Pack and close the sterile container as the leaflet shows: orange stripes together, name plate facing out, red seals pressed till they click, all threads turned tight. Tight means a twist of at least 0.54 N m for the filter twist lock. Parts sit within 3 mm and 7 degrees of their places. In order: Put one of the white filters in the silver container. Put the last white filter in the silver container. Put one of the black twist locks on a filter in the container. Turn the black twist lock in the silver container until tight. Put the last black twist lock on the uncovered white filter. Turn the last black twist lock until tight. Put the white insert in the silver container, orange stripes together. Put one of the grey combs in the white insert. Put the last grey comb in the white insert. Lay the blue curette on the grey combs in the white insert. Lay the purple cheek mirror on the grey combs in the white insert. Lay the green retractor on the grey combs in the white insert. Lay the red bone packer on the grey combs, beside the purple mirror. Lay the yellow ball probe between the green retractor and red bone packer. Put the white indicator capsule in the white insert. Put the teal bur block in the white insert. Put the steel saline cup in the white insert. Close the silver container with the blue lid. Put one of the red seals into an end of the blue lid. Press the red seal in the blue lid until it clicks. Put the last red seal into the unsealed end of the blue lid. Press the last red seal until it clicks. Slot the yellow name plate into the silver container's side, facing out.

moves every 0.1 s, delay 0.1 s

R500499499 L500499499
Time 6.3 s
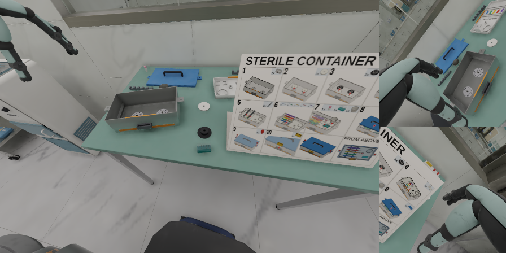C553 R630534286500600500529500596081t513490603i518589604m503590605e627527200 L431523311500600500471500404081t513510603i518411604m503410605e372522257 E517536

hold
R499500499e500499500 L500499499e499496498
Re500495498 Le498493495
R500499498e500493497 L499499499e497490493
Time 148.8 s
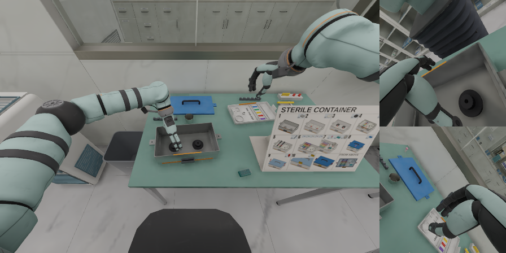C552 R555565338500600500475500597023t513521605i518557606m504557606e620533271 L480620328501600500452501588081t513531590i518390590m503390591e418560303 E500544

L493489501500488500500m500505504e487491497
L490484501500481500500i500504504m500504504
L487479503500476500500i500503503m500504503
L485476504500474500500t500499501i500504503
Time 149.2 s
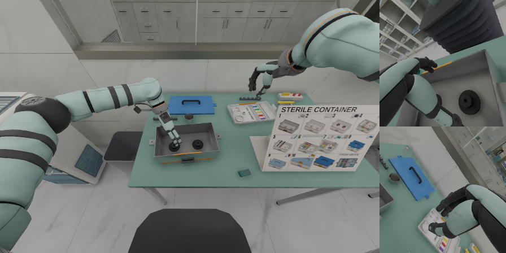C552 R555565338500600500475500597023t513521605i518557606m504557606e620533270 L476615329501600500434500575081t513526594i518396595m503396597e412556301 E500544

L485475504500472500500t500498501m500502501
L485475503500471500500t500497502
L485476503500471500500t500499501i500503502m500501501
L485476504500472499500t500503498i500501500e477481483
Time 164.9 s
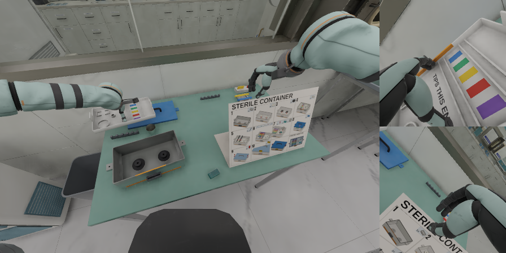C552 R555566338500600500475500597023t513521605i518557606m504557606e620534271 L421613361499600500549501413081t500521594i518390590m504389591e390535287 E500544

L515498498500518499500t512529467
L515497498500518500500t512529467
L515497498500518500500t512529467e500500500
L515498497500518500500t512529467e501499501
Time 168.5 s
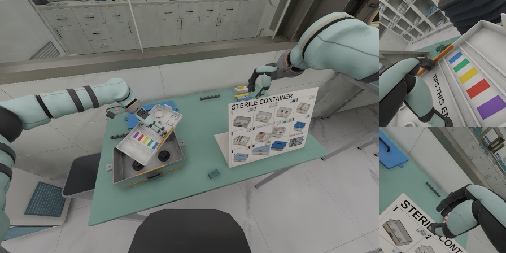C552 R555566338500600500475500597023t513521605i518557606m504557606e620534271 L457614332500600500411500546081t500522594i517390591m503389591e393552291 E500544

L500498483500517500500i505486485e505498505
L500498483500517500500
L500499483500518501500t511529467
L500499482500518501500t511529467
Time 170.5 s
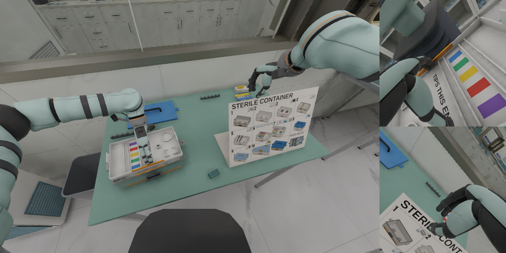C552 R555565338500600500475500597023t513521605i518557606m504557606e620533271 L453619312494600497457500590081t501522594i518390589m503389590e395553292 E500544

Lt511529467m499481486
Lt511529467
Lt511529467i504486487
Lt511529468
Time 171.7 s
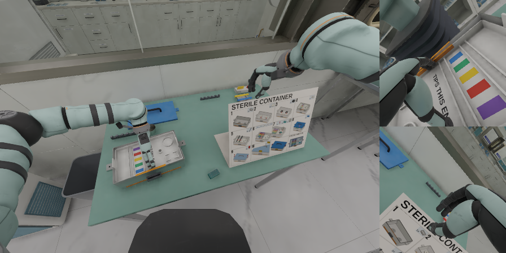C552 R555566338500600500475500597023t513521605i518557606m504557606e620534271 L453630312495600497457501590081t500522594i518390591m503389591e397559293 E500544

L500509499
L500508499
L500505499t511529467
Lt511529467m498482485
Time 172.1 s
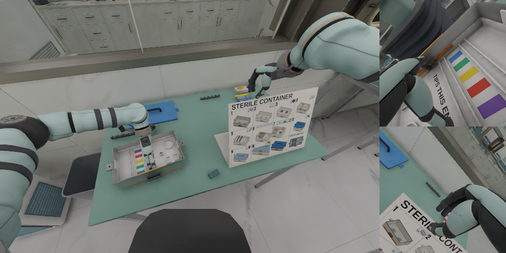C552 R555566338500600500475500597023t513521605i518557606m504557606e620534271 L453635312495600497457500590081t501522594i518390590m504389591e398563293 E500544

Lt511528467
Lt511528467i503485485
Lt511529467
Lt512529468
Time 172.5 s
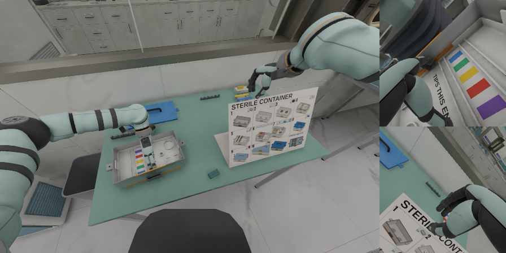C552 R555566339500600500475500597023t513521605i518557606m504557606e620534271 L453636313495600497457500590081t500522594i518390590m503389591e398563293 E500544

Lt513513494i501499500m500499501
L501499499t513505500i500509507m500509507
L501499499t509503500i500510508m500510508
L501499499t505501499i499505504m500506504
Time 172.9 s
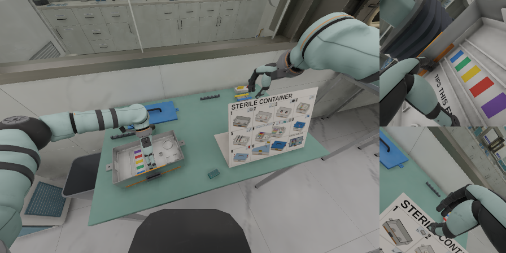C552 R555566339500600500475500597023t513521605i518557606m504557606e620534271 L454636313495600497457501590081t510526595i518395594m503394596e398563293 E500544

L502499498t501499500i500504502m500504502
L502499498t500498501i500502501
L502497499t500497502m500501501
L502495499t500496503
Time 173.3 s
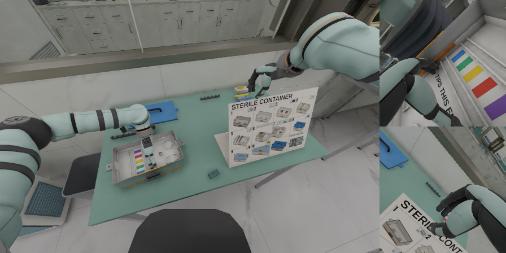C552 R555566338500600500475500597023t513521605i518557606m504557606e620534271 L455636312495600497457500590081t512524595i518400598m503400599e399563293 E500544

L501492499t500491504i500506502m500504501
L500489499t501500500i500500501m500501500
L500490499t500497501i500501500m500501500
L499494499t500489504i500506502m500504501
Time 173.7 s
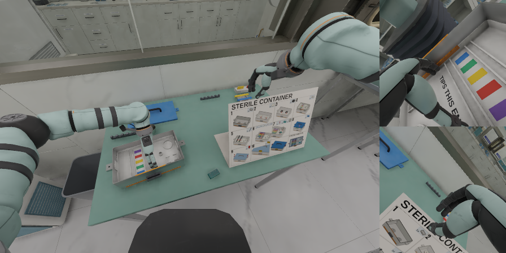C552 R555566339500600500475500597023t513521605i518557606m504557606e620534271 L455632312495600497457500590081t513519598i518402599m503402599e398562293 E500544

L499497499t500501500i500499500m500498500
Li500496499
hold
L500494499
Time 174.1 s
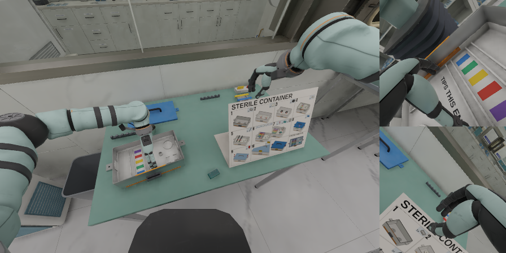C552 R555566339500600500475500597023t513521605i518557606m504557606e620534271 L455632312495600497457500590081t513519599i518401599m503401600e398561293 E500544

L500483499
L500475499
L500474499
L500479499
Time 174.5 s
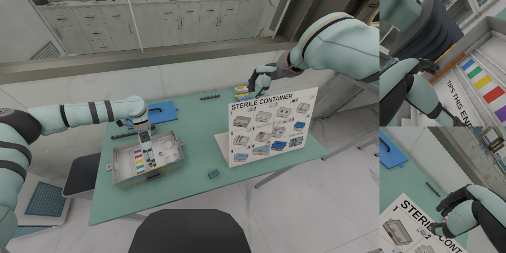C552 R555566338500600500475500597023t513521605i518557606m504557606e620534271 L455624312495600497457500590081t513520598i518401598m503400599e397557293 E500544

L500489499
hold
hold
hold
hold
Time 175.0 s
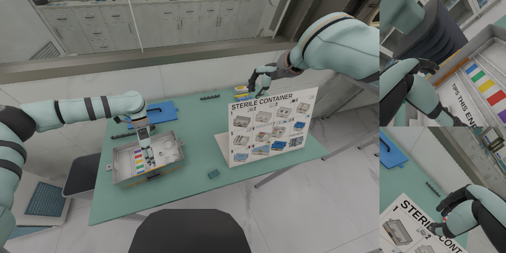C552 R555566338500600500475500597023t513521605i518557606m504557606e620534271 L455620312495600497457500590081t513520598i518401598m503400599e396554293 E500544

Li500501501m500501500
Lt500497502i500504503m500503502
Lt500493504i500508505m500506504
Lt500491505i500509505m500508505
Lm500507504
Lm500505502
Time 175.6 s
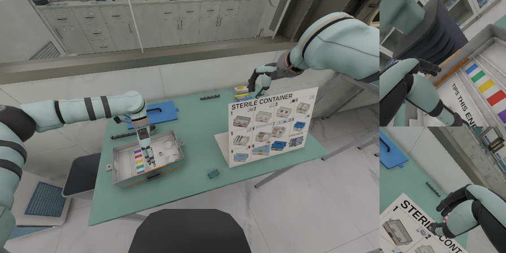C552 R555566339500600500475500597023t513521605i518557606m504557606e620534271 L455620312495600497457500590081t513515602i518407603m503406603e396554293 E500544

hold
hold
L495490502t500498501i500505501m500502500
L490482507502501501500t500492501i500511501m500508500
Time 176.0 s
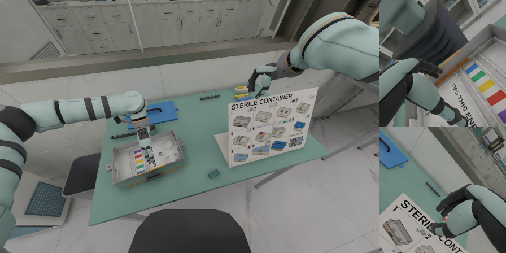C552 R555566338500600500475500597023t513521605i518557606m504557606e620534271 L455620312495600497457500590081t513511603i518411604m504410605e396554293 E500544

L480482515504503501500t500488501i500514501m500512500
L469485523505504501500t500488501i500512500m500512500
L463490528506504501500i500512500m500512500
L460495530506505501500t500495499i500511500m500512500
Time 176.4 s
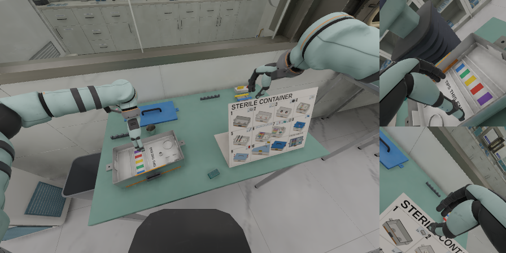C552 R555566339500600500475500597023t513521605i518557606m504557606e620534271 L444613321494600504461494592060t513498606i518427605m504423605e394549292 E500544

L460498531506505502500t500497498i500512500m500512500e500497500
L460499531507505502500t500493499i500505500m500511500e502498502
L460501531508506501500t500490500i500504500m500505500
L460504530508505501500t500488500m500504500
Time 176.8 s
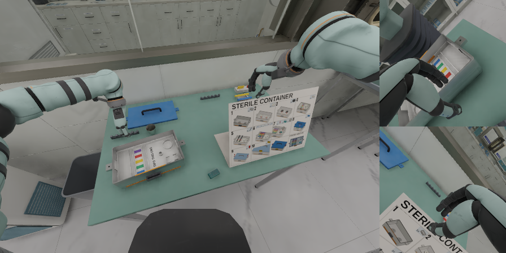C552 R555566338500600500475500597023t513521605i518557606m504557606e620534271 L427612336494599513468485594041t513491604i518438605m504438605e393548291 E500544

L463514528507504501500t500496500i500505500
L468523524506504501500t501486497i500512497m500507498
L480533515504503501500t500497500i500499500m500501500
L493539505t500491498i500502499m500502499
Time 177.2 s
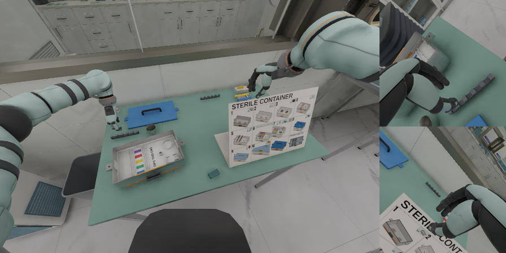C552 R555566338500600500475500597023t513521605i518557606m504557606e620534271 L412620348495597522474477594021t513479604i518447604m504443604e395554292 E500544

L499534500t499503501i500494501m500497501
L500522499
L500510498501500501500
L501503498
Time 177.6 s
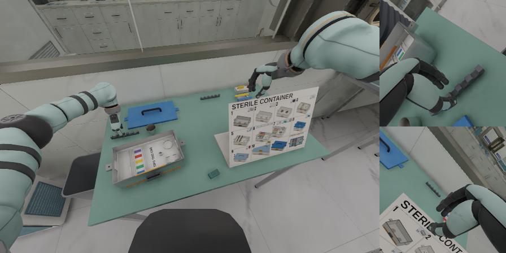C552 R555566338500600500475500597023t513521605i518557606m504557606e620533271 L411633349494597523475477594026t513480604i518441605m504441605e399563293 E500544

hold
hold
hold
L500506498
L500513498
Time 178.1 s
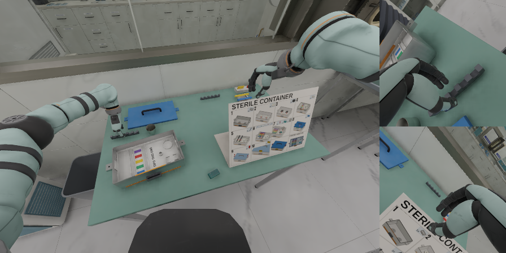C552 R555566338500600500475500597023t513521605i518557606m504557606e620534271 L411634349494597523475476594028t512481604i518441605m504440605e400563294 E500544

L500513498
L500510498
L500508498
L500506499
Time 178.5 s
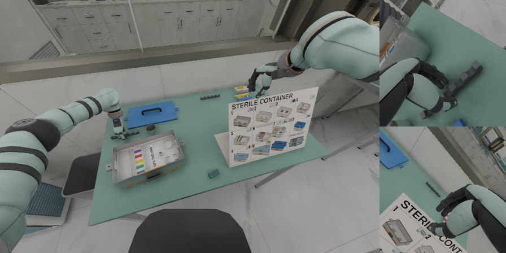C552 R555566338500600500475500597023t513521605i518557606m504557606e620534271 L411640348494597523475476594028t512481604i518441605m504440605e401567294 E500544

hold
L500501499t500497500i500502500m500503500
Lt500494500i500504500m500505500
Lm500505500
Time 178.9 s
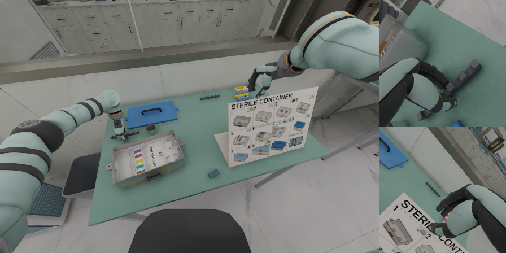C552 R555566338500600500475500597023t513521605i518557606m504557606e620534271 L411642349494597523475476594026t512480604i518442605m504441605e402568294 E500544

L500500499t500495500i500503501m500505500
Lt500496500i500503501m500505500
Lt500496500i500504500m500505500
Lt500496500i500505500m500505500
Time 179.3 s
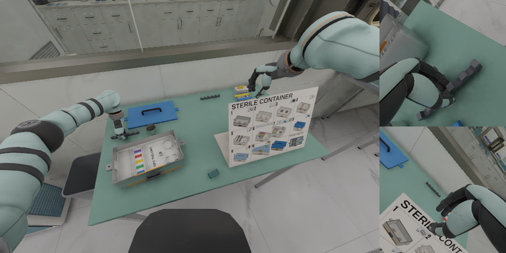C552 R555566338500600500475500597023t513521605i518557606m504557606e620534271 L411642348494597523475476594014t513474605i518447605m504448605e402568294 E500544

Lt500501500i500505500m500501500
Lt500498500i500500499
Lt500495498i500500499m500501499
hold
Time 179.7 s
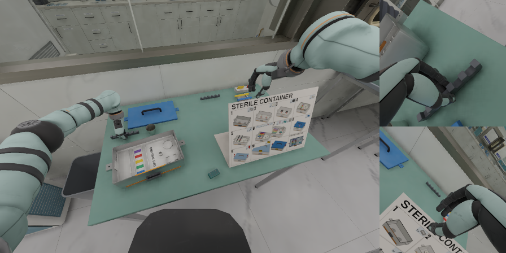C552 R555566338500600500475500597023t513521605i518557606m504557606e620534271 L411642348494597523475476594011t513474605i518451605m504450605e402568294 E500544

Li500501500
Lm500502499
hold
hold
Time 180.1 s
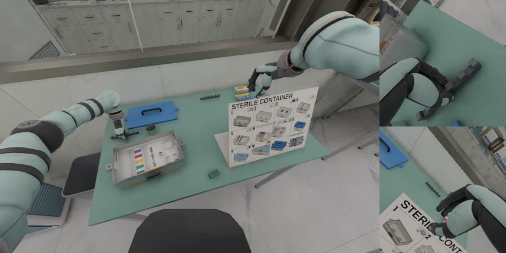C552 R555566338500600500475500597023t513521605i518557606m504557606e620534271 L411642348494597523475476594009t513472604i518450605m504450605e402568294 E500544

L500487499
L500474499e494484501
L500462499e491476500
L501453497500501500500
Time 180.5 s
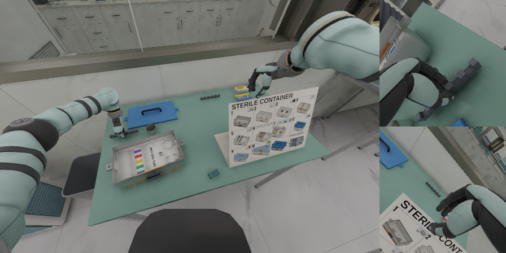C552 R555566338500600500475500597023t513521605i518557606m504557606e620533271 L411637348494597523475476594009t513472604i518450605m504450605e400565293 E500544

L506452492499507500500
L513457486499515500500
L519470480500521500500
L523483476499525500500
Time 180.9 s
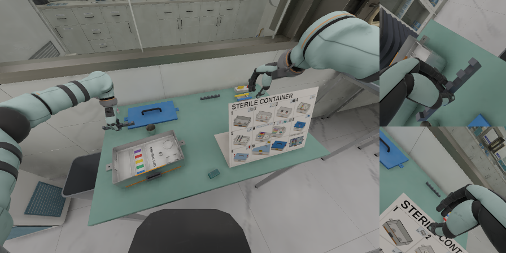C552 R555566338500600500475500597023t513521605i518557606m504557606e620533271 L414617346496597524486476596009t513472604i518450605m504450605e394553291 E500544

L524491475499528499500
L524495474499529499500
L525497474499528500500
L525498475500528500500
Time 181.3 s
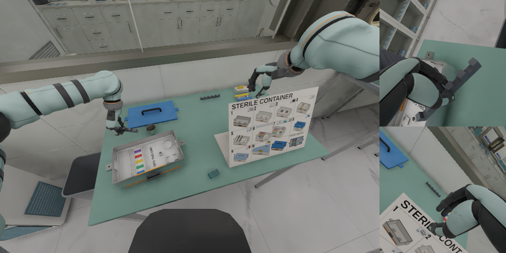C552 R555566338500600500475500597023t513521605i518557606m504557606e620534271 L424613335506597523525476594009t513472604i518450605m504450605e390549288 E500544

L525499475500528499500
L525499475499527499500
L524500475499527500500
L524501475499527500500
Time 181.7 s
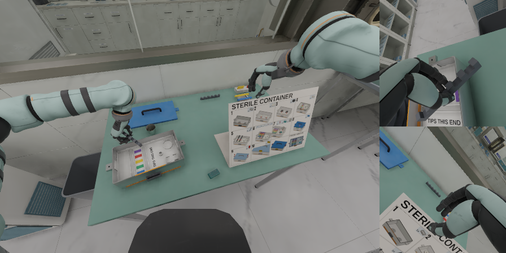C552 R555566338500600500475500597023t513521605i518557606m504557606e620534271 L436613324515597519562476575009t513472604i518450605m504450605e390550288 E500544

L523503477499526500500
L521506479500524500500
L516509483500518500500
L510510489499511499500
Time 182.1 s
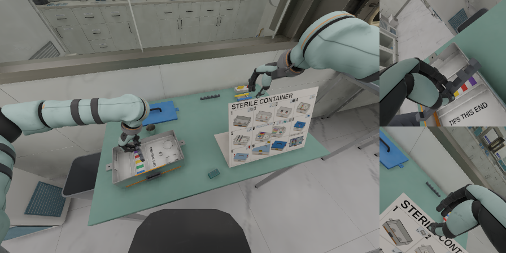C552 R555566338500600500475500597023t513521605i518557606m504557606e620534271 L446615314521597511586476544009t513472604i518450605m504450605e393553291 E500544

L505505495499505499500
L501501498
Lt501497500i500503499
hold
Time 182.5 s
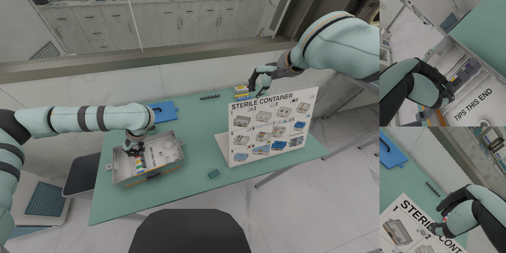C552 R555566338500600500475500597023t513521605i518557606m504557606e620534271 L449618311522597508590476535009t513472604i518450605m504450605e394556291 E500544

L500499499500500501500
L500503499498501504500
L500508499496502507500
L501511499495502508500
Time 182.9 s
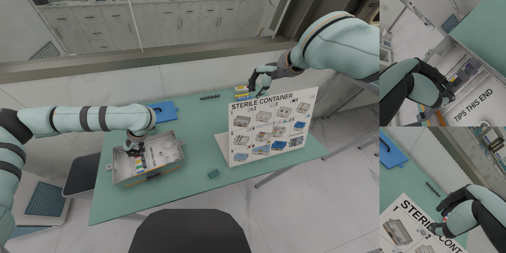C552 R555566338500600500475500597023t513521605i518557606m504557606e620534271 L449619311520598507591479535009t513472605i518450605m504450605e396556293 E500544

L501511500495502508500
L501510499495502509500
L501510499496501509500
L501509499497501507500
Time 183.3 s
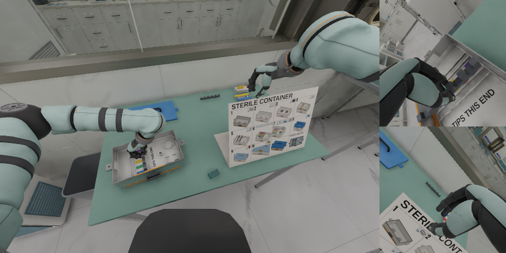C552 R555566338500600500475500597023t513521605i518557606m504557606e620534271 L449624311507600498594494533009t513472605i518450605m504450605e404557297 E500544

L501506500498501506500
L500503501498500506500
L500501502498500506500
L500502501500501505500
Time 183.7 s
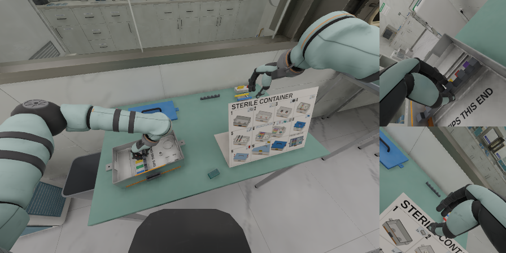C552 R555566338500600500475500597023t513521605i518557606m504557606e620534271 L449628311496600494594506533009t513472605i518450605m504450605e410557301 E500544

L500504499503500504500
L500505498504500503500
L500505498503500502500
L500505498
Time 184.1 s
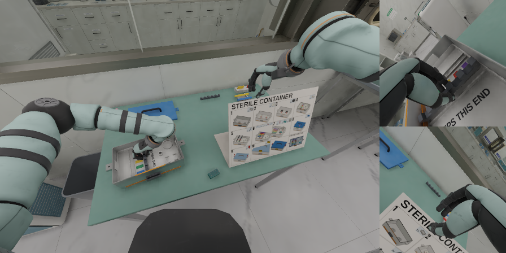C552 R555566338500600500475500597023t513521605i518557606m504557606e620534271 L449630311489599497594511532009t513472605i518450605m504450605e414557302 E500544

L500504499
L500501500t499496499m500501500
L501499500
hold
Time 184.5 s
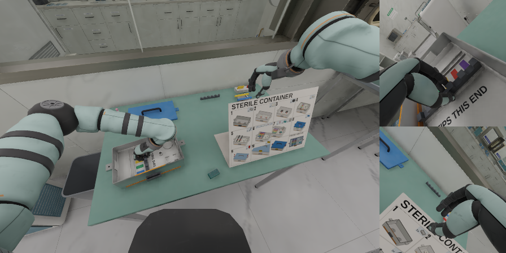C552 R555566338500600500475500597023t513521605i518557606m504557606e620534271 L449632311489599497594512533009t513472605i518450605m504450605e415559302 E500544

L501498499501500498500
L499499498503500493500
L497500498505500488500
L495500497505500486500
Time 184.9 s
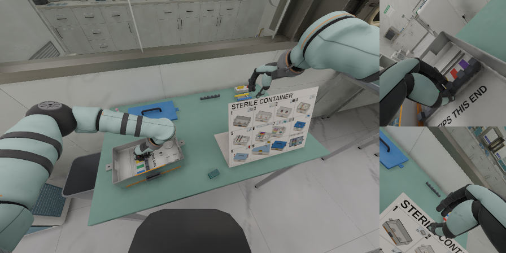C552 R555566338500600500475500597023t513521605i518557606m504557606e620534271 L450632311493600500594506533009t512472605i518450605m504450605e412560301 E500544

L495500498505500486500
L497500499504500491500
L498501499
hold
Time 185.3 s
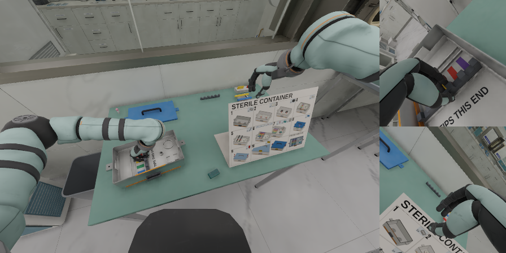C552 R555565338500600500475500597023t513521605i518557606m504557606e620534271 L449632311512599507594487533009t512472605i518450605m504451605e401565295 E500544

hold
hold
hold
L499499499
